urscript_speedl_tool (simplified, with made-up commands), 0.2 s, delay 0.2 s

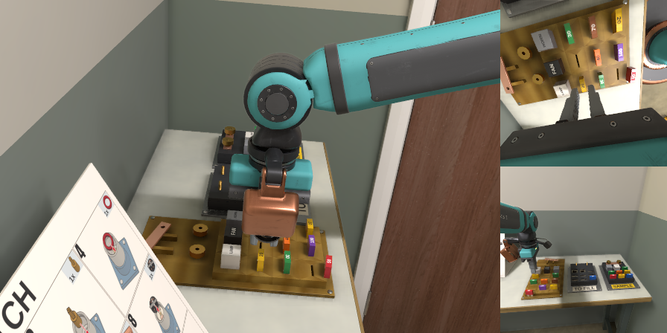R 54 444 635, 0 100 0, 100 0 -4, 18. Camera 521, 3 46 89, 100 -7 0

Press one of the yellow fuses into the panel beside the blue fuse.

speedl(in_tool([0.001, -0.004, 0.070, 0.00, 0.00, 0.00]), a=5)
rq_move(214)
